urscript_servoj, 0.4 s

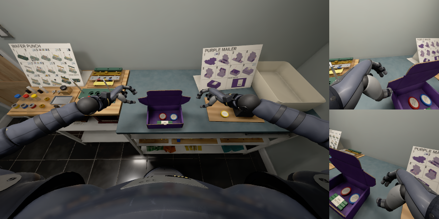R joints 41 71 -65 116 56 -21 51, 497 -201 1047, 7 54 -84, 97 16 18, 41, tips 15 19 124, 24 74 125, 6 75 126, -10 40 66, -22 39 60. L joints 34 67 -58 118 31 -22 85, 512 169 1067, 17 -68 -71, -98 -5 -19, 40, tips 15 -19 124, 23 -75 126, 6 -75 125, -10 -41 66, -21 -39 59. Torso joints 849. Base. Head 0 57. Camera 120 0 1547, 54 0 -84, 0 -100 0
servoj([0.7077, 1.2399, -1.1264, 2.0262, 0.9796, -0.3752, 0.8912]) # right
rq_move(146) # right
set_thumb([0.015, 0.019, 0.124]) # right
set_index([0.024, 0.074, 0.125]) # right
set_middle([0.006, 0.075, 0.126]) # right
set_ring([-0.010, 0.040, 0.066]) # right
set_little([-0.022, 0.039, 0.060]) # right
servoj([0.5851, 1.1622, -1.0103, 2.0672, 0.5326, -0.3803, 1.4804]) # left
rq_move(148) # left
set_thumb([0.015, -0.019, 0.124]) # left
set_index([0.023, -0.075, 0.126]) # left
set_middle([0.006, -0.075, 0.125]) # left
set_ring([-0.010, -0.041, 0.066]) # left
set_little([-0.021, -0.039, 0.059]) # left
set_torso([0.849])
set_base([0.000, 0.000, 0.0000])
set_head([-0.0013, 0.9958])

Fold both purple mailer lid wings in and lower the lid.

servoj([0.8617, 1.2104, -1.3135, 2.0077, 0.6666, -0.2874, 1.3538]) # right
set_index([0.024, 0.075, 0.126]) # right
set_little([-0.021, 0.039, 0.060]) # right
servoj([0.5839, 1.1616, -1.0103, 2.0662, 0.5313, -0.3792, 1.4806]) # left
set_index([0.024, -0.074, 0.126]) # left
set_little([-0.021, -0.040, 0.059]) # left
set_base([0.000, 0.000, 0.0003])
